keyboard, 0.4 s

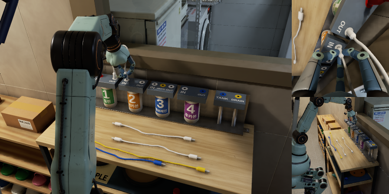R -116 533 954, 18 94 30, 31 -34 89, 9, tips 0 -11 145, 11 7 145, -12 7 146. Base. Camera 718, -3 57 82, 100 5 0

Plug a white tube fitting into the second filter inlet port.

> f7 w1 x9
